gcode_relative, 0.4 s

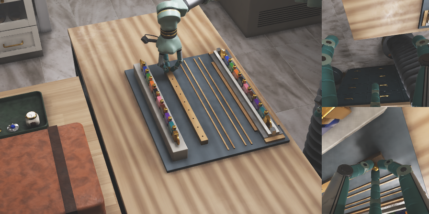R 496 -583 934, 0 0 -100, -99 -13 0, 9, tips 0 -12 147, 11 7 147, -11 6 148. L 519 153 1175, 0 0 -100, 0 -100 0, 142, tips 0 82 147, 71 -41 147, -71 -41 147. Base. Camera 1487 592 2136, -46 -57 -67, -77 64 -2

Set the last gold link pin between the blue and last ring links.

T1 G91 G1 X0.1 Y0.1 Z15.6 A0.0 B0.0 C0.0 S0.0
T1 M100 (thumb) 0.0 7.4 -3.9
T1 M100 (index) -9.1 -5.1 -6.0
T1 M100 (middle) 9.4 -5.0 -6.9
